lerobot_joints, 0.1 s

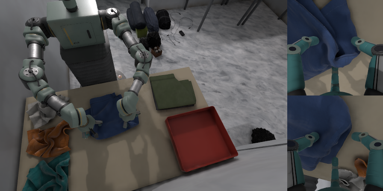R joints 95 4 -106 48 -105 102 -80, 620 -53 50, -7 0 -100, 0 -100 0, 81, tips 0 -48 146, 42 25 147, -42 24 146. L joints 88 21 -88 58 -128 114 91, 620 171 50, -7 0 -100, -2 100 0, 81, tips 0 48 147, 42 -24 147, -42 -24 147. Torso joints 258. Base. Camera 886 153 897, -41 16 -90, 27 96 5
{"right_j1.pos": 94.6, "right_j2.pos": 4.2, "right_j3.pos": -106.4, "right_j4.pos": 47.6, "right_j5.pos": -104.8, "right_j6.pos": 101.8, "right_j7.pos": -80.1, "right_grip.pos": 57, "right_thumb_x.pos": 0.0, "right_thumb_y.pos": -48.2, "right_thumb_z.pos": 146.3, "right_index_x.pos": 42.0, "right_index_y.pos": 24.9, "right_index_z.pos": 147.0, "right_middle_x.pos": -42.0, "right_middle_y.pos": 24.1, "right_middle_z.pos": 146.4, "left_j1.pos": 87.8, "left_j2.pos": 20.5, "left_j3.pos": -87.8, "left_j4.pos": 58.2, "left_j5.pos": -127.9, "left_j6.pos": 114.0, "left_j7.pos": 91.0, "left_grip.pos": 57, "left_thumb_x.pos": 0.0, "left_thumb_y.pos": 48.2, "left_thumb_z.pos": 146.7, "left_index_x.pos": 42.0, "left_index_y.pos": -24.4, "left_index_z.pos": 146.9, "left_middle_x.pos": -42.1, "left_middle_y.pos": -24.5, "left_middle_z.pos": 146.7, "t1.pos": 258.1, "forward.pos": 0.0, "left.pos": 0.0, "turn_left.pos": 0.0}

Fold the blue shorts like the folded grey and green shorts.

{"right_j1.pos": 96.6, "right_j2.pos": 9.3, "right_j3.pos": -106.1, "right_j4.pos": 54.8, "right_j5.pos": -105.4, "right_j6.pos": 100.7, "right_j7.pos": -77.2, "right_grip.pos": 57, "right_thumb_x.pos": 0.0, "right_thumb_y.pos": -48.7, "right_thumb_z.pos": 146.4, "right_index_x.pos": 41.9, "right_index_y.pos": 24.4, "right_index_z.pos": 146.1, "right_middle_x.pos": -42.2, "right_middle_y.pos": 24.3, "right_middle_z.pos": 146.4, "left_j1.pos": 89.2, "left_j2.pos": 24.7, "left_j3.pos": -87.9, "left_j4.pos": 62.1, "left_j5.pos": -127.7, "left_j6.pos": 114.1, "left_j7.pos": 89.9, "left_grip.pos": 57, "left_thumb_x.pos": 0.0, "left_thumb_y.pos": 48.5, "left_thumb_z.pos": 146.5, "left_index_x.pos": 42.2, "left_index_y.pos": -24.5, "left_index_z.pos": 147.0, "left_middle_x.pos": -42.1, "left_middle_y.pos": -24.6, "left_middle_z.pos": 146.7, "t1.pos": 258.1, "forward.pos": 0.0, "left.pos": 0.0, "turn_left.pos": 0.0}
